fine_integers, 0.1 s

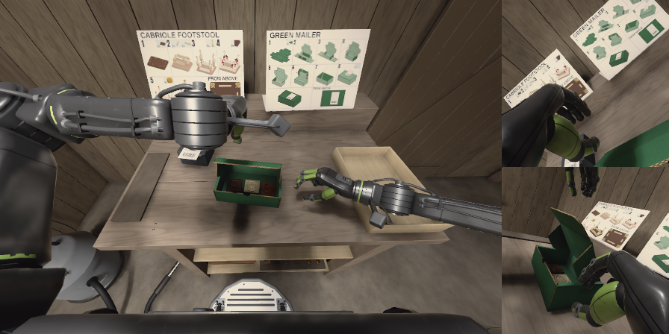R 389 -165 966, 15 60 -78, 63 55 54, 30, tips 15 25 125, 24 69 125, 6 69 126, -10 40 66, -21 39 60. L 454 26 1147, 38 -4 -92, -92 11 -38, 34, tips 15 -22 124, 21 -71 125, 4 -71 125, -12 -72 122, -28 -74 110. Base. Head 0 49. Camera 100 -2 1410, 66 0 -75, 0 -100 0
38874,-16535,96587,-10500,-26941,-9970,2973,1500,2452,12472,2367,6931,12491,608,6921,12552,-991,3997,6589,-2148,3904,6001,45424,2648,114672,-18872,21359,-4220,3402,1524,-2218,12436,2076,-7115,12532,415,-7126,12522,-1217,-7177,12157,-2802,-7367,10952,0,0,0,-15,8508

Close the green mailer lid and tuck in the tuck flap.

38358,-16138,96448,-8311,-28100,-9902,3011,1506,2433,12501,2366,6948,12494,606,6881,12505,-1074,4012,6619,-2125,3905,6012,45463,2638,114655,-18873,21361,-4214,3448,1536,-2196,12438,2071,-7205,12537,414,-7103,12528,-1220,-7170,12161,-2793,-7351,10951,4,-7,-3,-4,8483
